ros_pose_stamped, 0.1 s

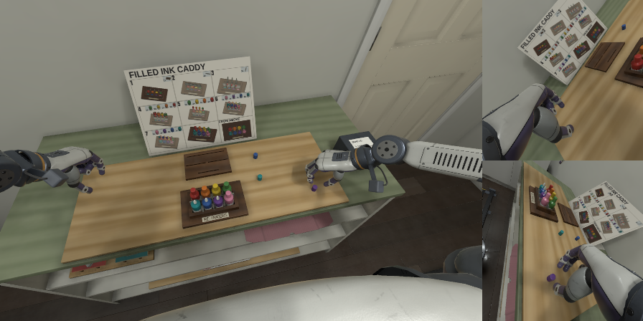R 422 -335 864, 3 5 -100, 58 81 6, 30, tips 14 24 124, 24 69 125, 6 70 125, -10 40 66, -21 39 59. L 502 292 964, 0 0 -100, -91 42 0, 25, tips 15 -19 125, 15 -74 125, 6 -43 74, -10 -40 66, -22 -39 59. Base. Camera 123 -16 1447, 59 -13 -80, -22 -98 0
right_pose: {position: {x: 0.4220, y: -0.3355, z: 0.8636}, orientation: {x: 0.305, y: 0.952, z: 0.029, w: 0.009}}
right_gripper: {position: 0.0304}
right_thumb: {thumb_x: 0.0145, thumb_y: 0.0241, thumb_z: 0.1240}
right_index: {index_x: 0.0241, index_y: 0.0695, index_z: 0.1251}
right_middle: {middle_x: 0.0060, middle_y: 0.0696, middle_z: 0.1249}
right_ring: {ring_x: -0.0098, ring_y: 0.0399, ring_z: 0.0659}
right_little: {little_x: -0.0214, little_y: 0.0392, little_z: 0.0593}
left_pose: {position: {x: 0.5018, y: 0.2924, z: 0.9643}, orientation: {x: -0.540, y: 0.842, z: -0.001, w: 0.000}}
left_gripper: {position: 0.0249}
left_thumb: {thumb_x: 0.0152, thumb_y: -0.0189, thumb_z: 0.1247}
left_index: {index_x: 0.0148, index_y: -0.0743, index_z: 0.1253}
left_middle: {middle_x: 0.0064, middle_y: -0.0434, middle_z: 0.0741}
left_ring: {ring_x: -0.0098, ring_y: -0.0403, ring_z: 0.0656}
left_little: {little_x: -0.0215, little_y: -0.0393, little_z: 0.0593}
base: {forward: 0.0000, left: 0.0000, turn_left: 0.000}

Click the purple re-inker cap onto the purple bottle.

right_pose: {position: {x: 0.4210, y: -0.3353, z: 0.8566}, orientation: {x: 0.305, y: 0.952, z: 0.028, w: 0.010}}
right_gripper: {position: 0.0302}
right_thumb: {thumb_x: 0.0146, thumb_y: 0.0240, thumb_z: 0.1240}
right_middle: {middle_x: 0.0060, middle_y: 0.0697, middle_z: 0.1248}
right_ring: {ring_x: -0.0099, ring_y: 0.0396, ring_z: 0.0657}
right_little: {little_x: -0.0210, little_y: 0.0391, little_z: 0.0589}
left_pose: {position: {x: 0.5008, y: 0.2926, z: 0.9643}, orientation: {x: -0.539, y: 0.842, z: -0.001, w: 0.000}}
left_gripper: {position: 0.0246}
left_thumb: {thumb_x: 0.0153, thumb_y: -0.0188, thumb_z: 0.1247}
left_index: {index_x: 0.0147, index_y: -0.0741, index_z: 0.1253}
left_middle: {middle_x: 0.0064, middle_y: -0.0433, middle_z: 0.0742}
left_ring: {ring_x: -0.0095, ring_y: -0.0402, ring_z: 0.0652}
left_little: {little_x: -0.0215, little_y: -0.0395, little_z: 0.0593}
